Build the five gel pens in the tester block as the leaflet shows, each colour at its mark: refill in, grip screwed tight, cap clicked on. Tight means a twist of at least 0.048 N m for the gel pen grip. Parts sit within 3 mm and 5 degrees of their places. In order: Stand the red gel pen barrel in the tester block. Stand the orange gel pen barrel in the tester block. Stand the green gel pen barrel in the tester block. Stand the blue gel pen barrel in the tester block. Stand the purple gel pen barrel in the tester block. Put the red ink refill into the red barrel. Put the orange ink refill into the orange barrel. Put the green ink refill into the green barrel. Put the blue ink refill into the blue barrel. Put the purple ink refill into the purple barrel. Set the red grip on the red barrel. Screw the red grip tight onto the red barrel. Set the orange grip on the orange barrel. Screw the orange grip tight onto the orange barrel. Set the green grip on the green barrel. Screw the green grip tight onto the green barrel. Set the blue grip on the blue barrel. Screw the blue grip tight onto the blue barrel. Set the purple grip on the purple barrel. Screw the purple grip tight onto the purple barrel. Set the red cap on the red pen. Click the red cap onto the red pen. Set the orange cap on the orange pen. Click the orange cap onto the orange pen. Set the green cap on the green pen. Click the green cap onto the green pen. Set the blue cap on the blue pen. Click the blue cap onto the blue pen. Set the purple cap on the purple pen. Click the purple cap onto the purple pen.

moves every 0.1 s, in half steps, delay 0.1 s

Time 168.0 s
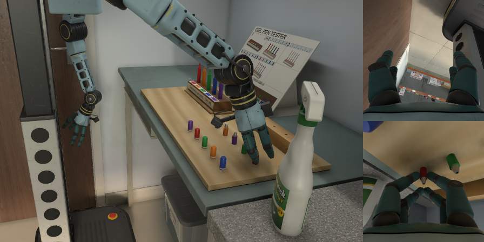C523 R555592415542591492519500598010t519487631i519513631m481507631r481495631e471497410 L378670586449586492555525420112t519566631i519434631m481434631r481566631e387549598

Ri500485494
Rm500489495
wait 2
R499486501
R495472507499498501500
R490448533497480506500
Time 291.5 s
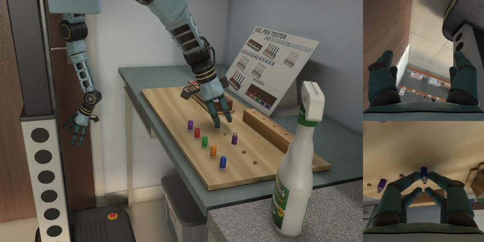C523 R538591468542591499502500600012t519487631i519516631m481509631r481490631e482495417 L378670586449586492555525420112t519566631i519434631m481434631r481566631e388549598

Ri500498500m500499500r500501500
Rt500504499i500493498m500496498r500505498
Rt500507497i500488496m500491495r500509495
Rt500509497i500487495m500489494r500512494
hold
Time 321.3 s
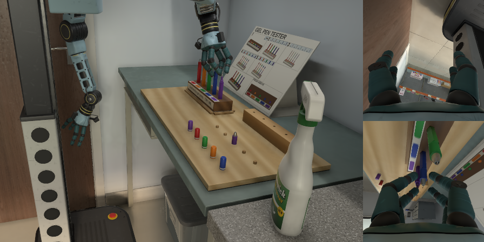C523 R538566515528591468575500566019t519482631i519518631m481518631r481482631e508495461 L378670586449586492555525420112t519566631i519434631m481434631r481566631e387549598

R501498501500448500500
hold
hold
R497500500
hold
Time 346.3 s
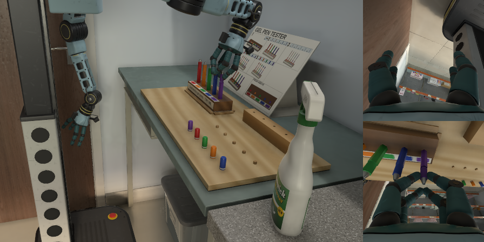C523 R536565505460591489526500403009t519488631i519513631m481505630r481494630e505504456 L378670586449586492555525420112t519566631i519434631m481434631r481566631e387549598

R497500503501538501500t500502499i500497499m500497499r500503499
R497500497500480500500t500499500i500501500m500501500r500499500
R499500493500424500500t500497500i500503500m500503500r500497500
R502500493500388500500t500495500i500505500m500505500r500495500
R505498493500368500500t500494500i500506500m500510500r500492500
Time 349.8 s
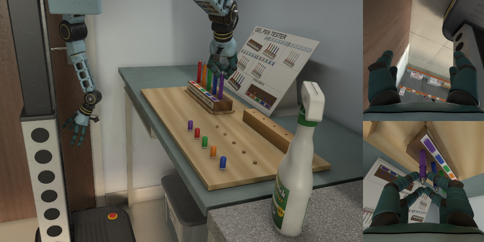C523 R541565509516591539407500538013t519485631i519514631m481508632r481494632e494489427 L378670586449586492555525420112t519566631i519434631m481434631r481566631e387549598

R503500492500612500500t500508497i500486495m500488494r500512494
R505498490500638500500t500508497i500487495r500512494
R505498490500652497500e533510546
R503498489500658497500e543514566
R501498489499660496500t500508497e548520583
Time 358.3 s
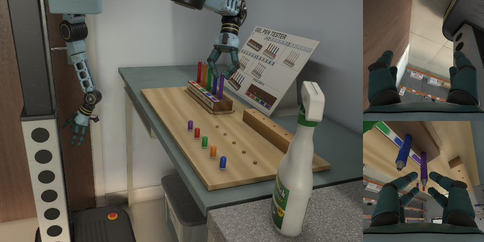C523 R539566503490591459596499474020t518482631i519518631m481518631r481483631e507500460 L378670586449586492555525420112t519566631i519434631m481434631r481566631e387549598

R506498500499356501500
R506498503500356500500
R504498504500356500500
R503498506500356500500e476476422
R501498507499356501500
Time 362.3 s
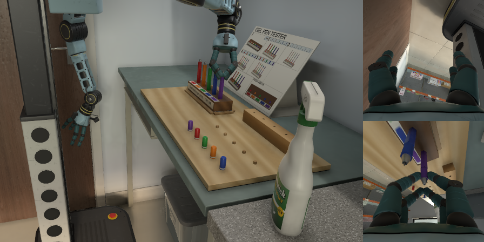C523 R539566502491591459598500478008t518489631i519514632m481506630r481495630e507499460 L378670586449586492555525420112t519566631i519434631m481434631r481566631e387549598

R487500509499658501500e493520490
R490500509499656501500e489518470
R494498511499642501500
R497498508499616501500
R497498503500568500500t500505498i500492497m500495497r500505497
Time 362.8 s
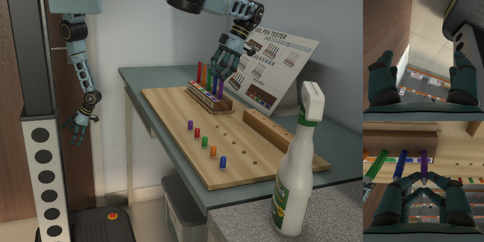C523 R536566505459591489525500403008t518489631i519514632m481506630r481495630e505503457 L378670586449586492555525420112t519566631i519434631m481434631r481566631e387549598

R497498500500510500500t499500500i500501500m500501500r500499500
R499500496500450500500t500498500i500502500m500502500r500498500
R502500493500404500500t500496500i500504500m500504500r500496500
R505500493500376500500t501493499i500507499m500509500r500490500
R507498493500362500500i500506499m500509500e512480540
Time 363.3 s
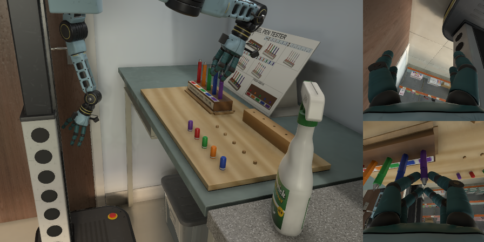C523 R536566505458591491521500402013t518487632i519516632m481508630r481492630e505504457 L378670586449586492555525420112t519566631i519434631m481434631r481566631e388549598

R506496495500356500500t500497500i500501500m500507501e510478526
R506496495499356499500i500498500r500496501e508476509
R506498495499356499500t500501500e505478493
R507498496499356499500m500501500
R509498498499356501500
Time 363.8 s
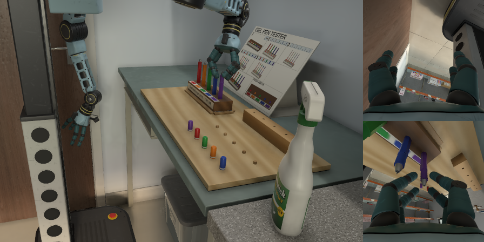C523 R538566503485591461593500464021t518481631i519519631m481517631r481483631e507500461 L378670586449586492555525420112t519566631i519434631m481434631r481566631e387549598

R506498500499356501500
R507498502499356501500e492474443
R504500504500356500500
R503500506500356500500
R501500507500356500500e473472419
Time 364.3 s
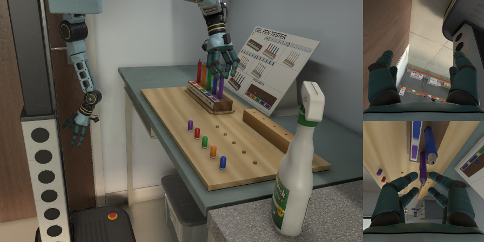C523 R542566503526591467579500561020t519482631i519518631m481518631r481482631e506495451 L378670586449586492555525420112t519566631i519434631m481434631r481566631e387549598

R501498507500356500500
R498498507500356500500
R497498508500356500500
R497498508500356500500
R497498511501356499500
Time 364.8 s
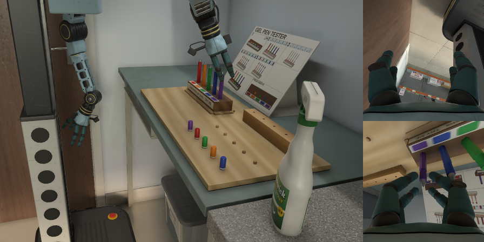C523 R542566506542591504490500599020t519482631i519518631m481518631r481482631e499491435 L378670586449586492555525420112t519566631i519434631m481434631r481566631e387549598

R497498511501356499500e475480463
R498496510503370497500
R500494508504394499500
R500494506504430499500t500505500i500494500m500495500r500506500
hold
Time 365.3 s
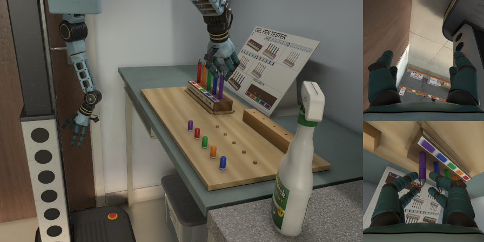C523 R541566509521591536413500550020t519482631i519518631m481518631r481482631e494488427 L378670586449586492555525420112t519566631i519434631m481434631r481566631e387549598

Rt500505500i500494500r500506500
R497498500500498500500m500495500r500506500
Rt500500499i500499499m500495500r500506499
Rm500495500r500506499
Rm500495500r500505500
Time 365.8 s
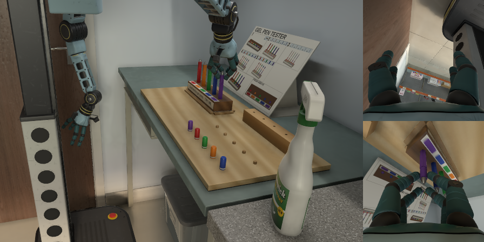C523 R541566509515590540407500536012t519486631i519514632m481511631r481490631e494488427 L378670586449586492555525420112t519566631i519434631m481434631r481566631e387549598

Rm500495500r500504500
R497500500500504500500i500497499m500498499r500501499
R499500499500526500500t500504499i500492498m500494497r500506497
R500500497500556500500i500492497r500507496
R503498494499592499500t500505499m500494497
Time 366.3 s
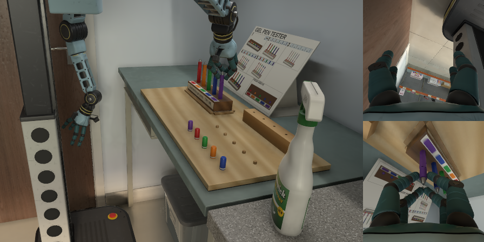C523 R541566509516591539408500540012t519485631i519513631m481507631r481494631e494488427 L378670586449586492555525420112t519566631i519434631m481434631r481566631e387549598

R503498492499622499500t500506498i500492497m500492496r500508496
R505498490500642500500t500507498i500491497m500491496r500509496e525508534
R505498490501652499500t500508497i500489496m500489495r500511495e537510553
R503498489500656497500i500488495m500488494r500512494
R499498487499656496500t500509496i500486494m500486493r500514493
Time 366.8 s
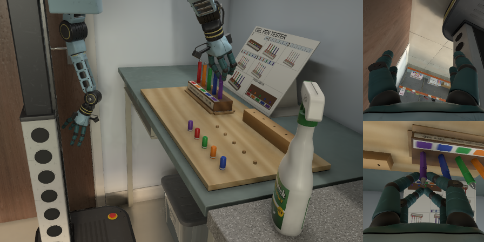C523 R543566507538591515465500594009t518487631i519512631m481507630r481495630e497489431 L378670586449586492555525420112t519566631i519434631m481434631r481566631e387549598

R496496487499656496500i500485494
R492498488499656499500e538522593
R488498489499656499500
R485498492497652500500
R485498495497640500500
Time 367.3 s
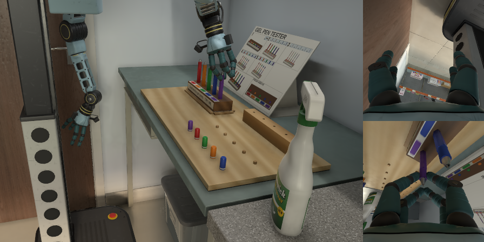C523 R542566503528591469575500566008t518487630i519512631m481506630r481495630e506495451 L378670586449586492555525420112t519566631i519434631m481434631r481566631e387549598

R483498496497622500500
R485498498500598500500
R489498499500574500500t500507497i500489495m500489495r500511495e503508524
R492498500500546500500t500502499i500496498m500496498r500504498
Rt500499500i500501500m500501500r500499500
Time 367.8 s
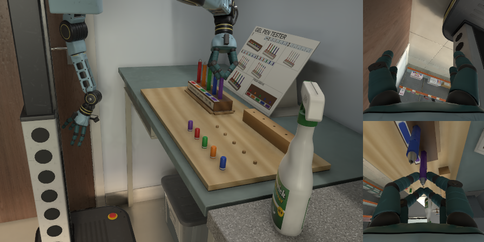C523 R540566502498591458600500497009t518487630i519512631m481506630r481495630e507498459 L378670586449586492555525420112t519566631i519434631m481434631r481566631e387549598

R497498500t500497500i500503500m500503500r500497500
Rt500495500i500505500m500505500r500495500
Rt500494500i500505500m500509500r500490500
Rt500497500i500503500r500490500
Rt500501500
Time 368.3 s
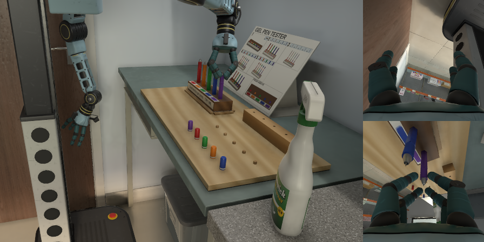C523 R539566502496591458600500491019t518482630i519517631m481512631r481490631e507498459 L377670586449586492555525420112t519566631i519434631m481434631r481566631e387549598

R499500499500496500500m500503500
R500498500500478500500
R501498499500452500500
R504498502501420499500
R506500503501394499500
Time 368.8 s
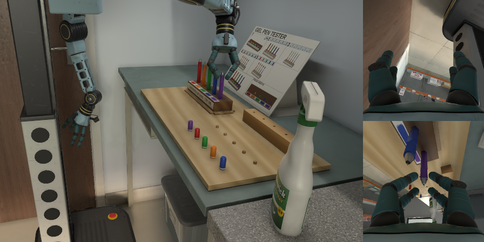C523 R540566502500591458600500501019t518483630i519518631m481518631r481482631e507498458 L378670586449586492555525420112t519566631i519434631m481434631r481566631e387549598

R507500505500378500500e492476453
R507498505499376499500
R504498504499392499500
R503498503500416500500
R500498503500448500500
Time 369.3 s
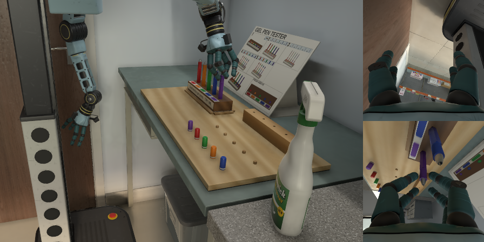C523 R542566503531590470570500572019t518483630i519518631m481518631r481482631e505494449 L378670586449586492555525420112t519566631i519434631m481434631r481566631e387549598

hold
hold
hold
hold
hold
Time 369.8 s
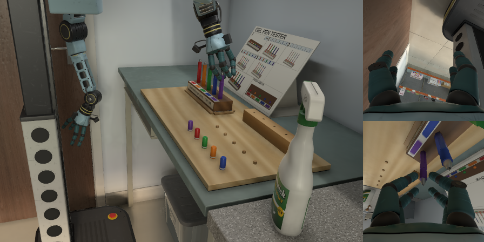C523 R543566504537590478552500586019t518483630i519518631m481518631r481482631e504493445 L378670586449586492555525420112t519566631i519434631m481434631r481566631e387549598

hold
hold
R497498497
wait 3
R500500500
R501500499t501503500i500495500m500496500r500504500
hold
Rt500504500m500496500
Rt500504500i500495500m500496500r500504500
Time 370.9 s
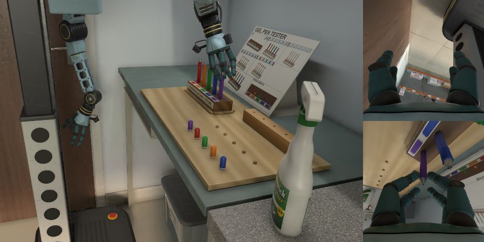C523 R543566503537590478552500586013t519485630i519514631m481515631r481485631e504493445 L378670586449586492555525420112t519566631i519434631m481434631r481566631e387549598

Rt500499500i500501500m500496500
Ri500501500m500496501r500504501
Rt500498500m500496500r500504500
Rm500495500r500504500
Ri500499500m500495500r500505500
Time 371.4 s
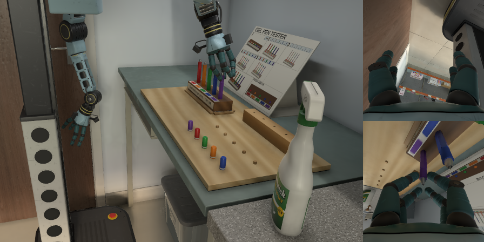C523 R543566503537590478552500585014t519484631i519515631m481509631r481490631e504493445 L378670586449586492555525420112t519566631i519434631m481434631r481566631e387549598

Rm500495500r500504500
Ri500498499m500499499r500501499
Rt500507498i500489496m500491495r500509495
Rt500504500i500495500m500498500r500504500
Rt500501500i500499500m500498500r500502500
Rt500505498i500490496m500490496r500510496
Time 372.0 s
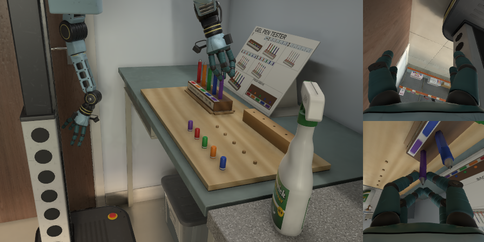C523 R543566503537590478552500585010t519486631i519512631m481506631r481493631e504493445 L378670586449586492555525420112t519566631i519434631m481434631r481566631e387549598

Rt500511495i500481491m500481490r500518490
R499498499500504500500t500513494i500478489m500478487r500521488
R496498498500520500500t500514494i500478489m500478487r500522487
R494498497500544500500
R493498495500574500500e513508542
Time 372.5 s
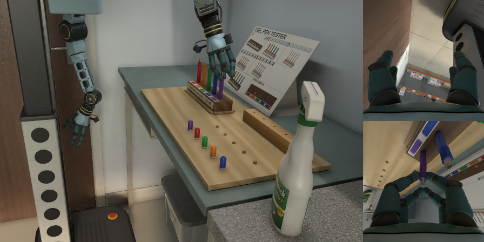C523 R543566503536591477555500584008t519487630i519511631m481505631r481494631e504493446 L378670586449586492555525420112t519566631i519434631m481434631r481566631e387549598

R492498494500594500500r500521488e516510553
R490498495500596500500
R489498497500586500500
R492498497500570500500
R492498497500554500500
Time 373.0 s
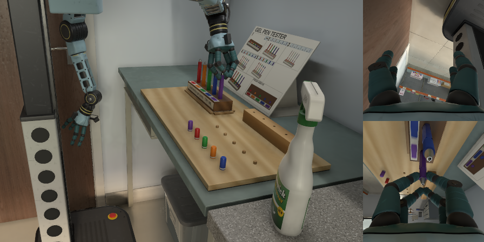C523 R541566502517591462591500541008t518487630i519511631m481505631r481494631e506495454 L378670586449586492555525420112t519566631i519434631m481434631r481566631e387549598

R493498498500534500500
hold
hold
hold
hold
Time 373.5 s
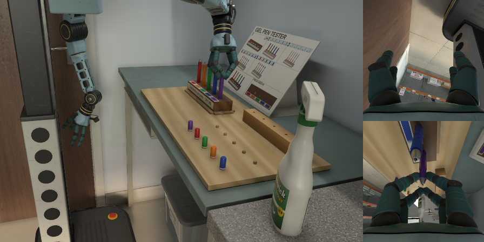C523 R541566502507591458599500517008t518487630i519511631m481505631r481494631e507497457 L378670586449586492555525420112t519566631i519434631m481434631r481566631e387549598

Rt500510496i500484492m500483491r500516491
Rt500503499i500494498m500494498r500506498
Rt500499500i500501500m500501500r500499500
Rt500497500i500503500m500503500r500497500
Rt500495500i500505500m500505500r500495500
Rt501494501i500505500m500511500r500490500
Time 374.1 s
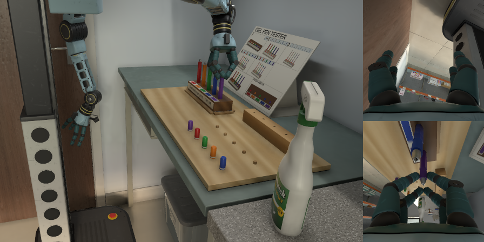C523 R540566502507591458599500517013t518484630i519514631m481507631r481492631e507497457 L378670586449586492555525420112t519566631i519434631m481434631r481566631e387549598

Rt501496501m500510500
Rt501501500i500502500
R499500499500498500500t500502500
R500500500500482500500
R501500501500460500500
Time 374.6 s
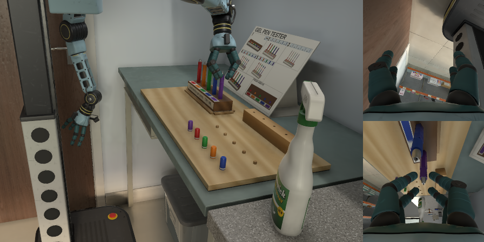C523 R540566502508591459598500518020t519482631i519518631m481518631r481483631e507497457 L378670586449586492555525420112t519566631i519434631m481434631r481566631e387549598

R504498502500432500500
R504498502500414500500
R504498502500416500500e492482461
R501498501500432500500
R501500501500458500500
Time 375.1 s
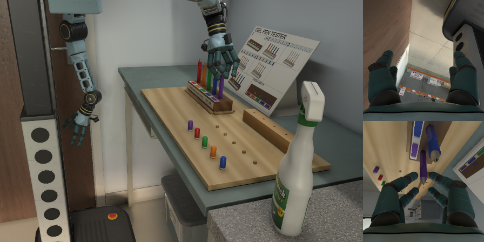C523 R542566503527591468576500565020t518482631i519518631m481518631r481482631e506494450 L377670586449586492555525420112t519566631i519434631m481434631r481566631e387549598

R499500501500478500500
hold
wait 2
R497498500
Rt500505500i500495500m500494500r500505500
R497498503
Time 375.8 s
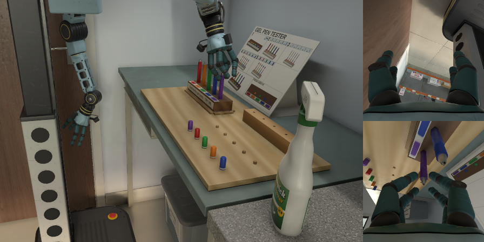C523 R542566503530591471570500572020t518482631i519518631m481518631r481482631e505494449 L378670586449586492555525420112t519566631i519434631m481434631r481566631e387549598

Rt500505500r500505500
Ri500495500m500494500r500506500
Rt500500499i500500499m500494500r500505500
Rm500494500r500506500
Rm500494500r500506500
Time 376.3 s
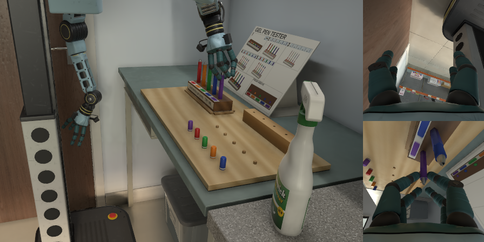C523 R542566503530591471570500572012t518486631i519514632m481510631r481490631e505494449 L378670586449586492555525420112t519566631i519434631m481434631r481566631e387549598

Rt500503499i500495499m500496498r500504498
Rt500508497i500486495m500489494r500511494
Rt500514495i500479491m500481489r500518489
R499498499500504500500t500515494i500478490m500480488r500520488
R497498497500526500500
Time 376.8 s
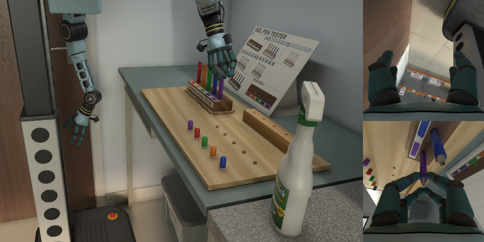C523 R542566503530591471570500572009t519488630i519513630m481505630r481494630e505494449 L378670586449586492555525420112t519566631i519434631m481434631r481566631e387549598

R494500497500550500500t500509497i500485494m500487493r500513494
R493500495500572500500t500505498i500491496m500492496r500507496
R492500497499580499500
R492500497499576499500i500491497e507510534
R492498497499562499500
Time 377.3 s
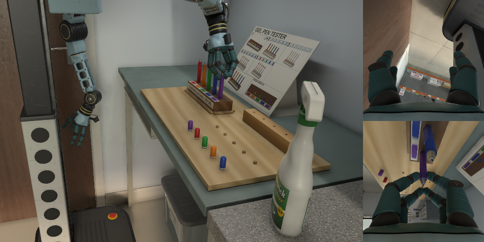C523 R541566503519591462590500545009t518487631i519513630m481505630r481494630e506496454 L378670586449586492555525420112t519566631i519434631m481434631r481566631e387549598

R493498498500540500500
hold
R496498498500508500500
hold
hold
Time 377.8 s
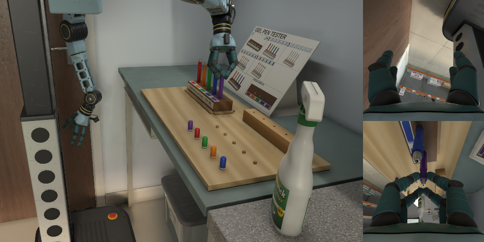C523 R540566502507591458598500518009t518487630i519513631m481505630r481493630e507497457 L378670586449586492555525420112t519566631i519434631m481434631r481566631e387549598

Rt501507497i500490496r500509496
Rt500504499i500495498m500495498r500505498
Rt499500500i500500501m500499500r500499500
Rt500498500i500502500m500502500r500498500
Rt500496500i500504500m500504500r500496500
Rt500495500i500504500m500505500r500496500
Ri500503500m500505500r500495500
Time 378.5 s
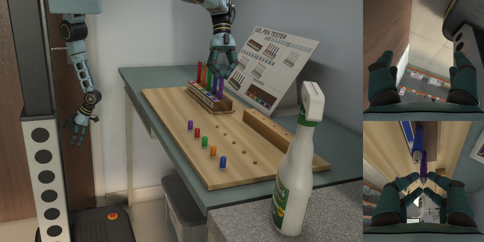C523 R540566502507590458599500517015t518484631i519516631m481508630r481490630e507497457 L378670586449586492555525420112t519566631i519434631m481434631r481566631e387549598

Rt500499500i500501500m500508500r500494500
Rm500507500r500494500
R499500499500490500500m500506500r500496501
R500500500500472500500
R503500500500446500500t501500500
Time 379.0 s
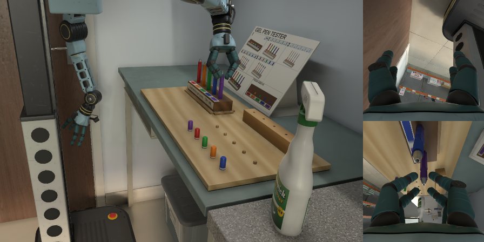C523 R540566502508590458598500520019t518482631i519518631m481517631r481483631e507497457 L378670586449586492555525420112t519566631i519434631m481434631r481566631e387549598

R504498502500420500500r500499500
R506498503500414500500
R503498503500422500500e493482466
R500500503500444500500
hold
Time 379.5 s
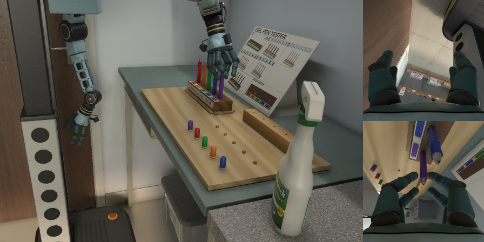C523 R542566503528590468576500565019t519482631i519518631m481518631r481482631e506495451 L378670586449586492555525420112t519566631i519434631m481434631r481566631e387549598

R499500501i500501500
hold
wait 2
R499498499
Rt500504500i500495500m500496500r500505500
hold
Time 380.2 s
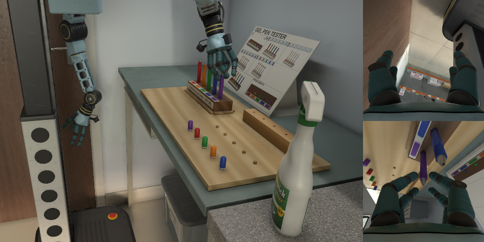C523 R542566503530591470570500572020t519482631i519518631m481518631r481482631e505494449 L378670586449586492555525420112t519566631i519434631m481434631r481566631e387549598

Rt500504500i500495500r500505500
Rt500504500i500495500m500496500r500505500
Rt500499500i500499500m500496500r500505500
Rr500505500
Ri500500499m500496500r500505500
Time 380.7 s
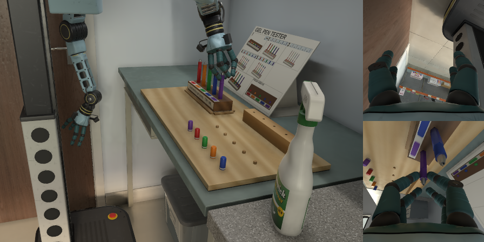C523 R542566503530591470570500571013t519485631i519514632m481512631r481490631e505494449 L378670586449586492555525420112t519566631i519434631m481434631r481566631e387549598

Rm500496500r500505500
Rr500504500
Rm500496500
Rm500496500
Rt500502499i500497499m500497499r500504498
Rt500508497i500488495m500489494r500513493
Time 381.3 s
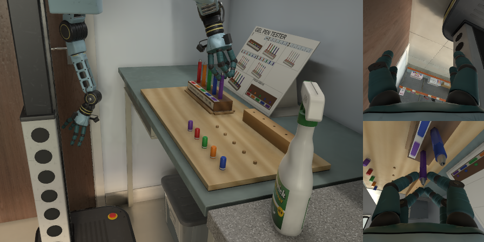C523 R542566503530591470570500571014t519484631i519514631m481508631r481494632e505494449 L378670586449586492555525420112t519566631i519434631m481434631r481566631e387549598

Rt500513495i500480491m500481490r500521489
R499498499500504500500i500482492m500482490
R497498497500524500500
R494498497500550500500t500508497i500487495m500486493r500515492
R493498495500572500500t500504499i500492497m500491496r500510495
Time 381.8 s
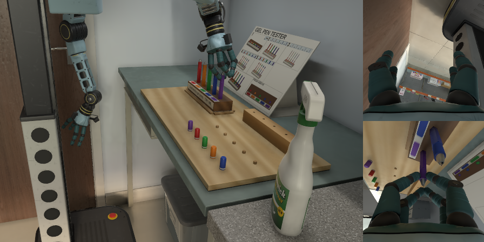C523 R542566503528591468575500567008t519487630i519511630m481507630r481496631e506494450 L378670586449586492555525420112t519566631i519434631m481434631r481566631e387549598

R490500495500580500500
R490500495500574500500
R492500497500562500500t500506498
R493498495499542499500
Rt500507497i500490496m500488494r500512493
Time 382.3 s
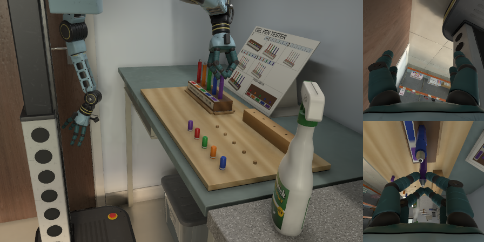C523 R541566502509591459597500523007t519487630i519511630m481507631r481496631e507497456 L378670586449586492555525420112t519566631i519434631m481434631r481566631e387549598

Rt500507497i500489495m500486493r500514492
Rt500509496i500486494m500484492r500516491
Rt500510496i500484493m500482491r500518490
Rt500511495i500482492m500480489r500520488
Rt500505498i500491496m500490495r500511495
Rt500499500i500501500m500501500r500499500
Rt500497500i500503500m500503500r500498500
Rt500496500i500504500m500504500r500496500
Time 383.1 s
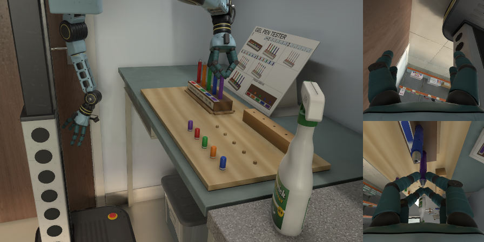C523 R540566502507590458599500516007t519488630i519511630m481508631r481496631e507498457 L378670586449586492555525420112t519566631i519434631m481434631r481566631e387549598

Rt500494500i500506500m500509500r500489500
R499500499t500493501i500507501r500488500
Rt500498501i500504501
Rm500503500
Rm500502500
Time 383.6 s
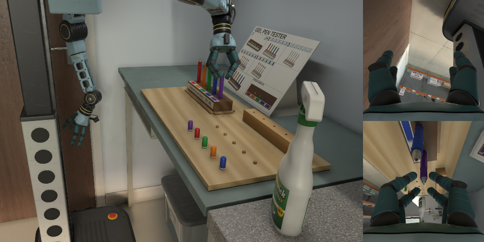C523 R540566502507590458599500517022t519480631i519519631m481517631r481484631e507498457 L378670586449586492555525420112t519566631i519434631m481434631r481566631e387549598

hold
hold
R500500500500476500500i500499500e499488490
R503500500500448500500
R506498503500414500500
R507498505500392500500m500499500
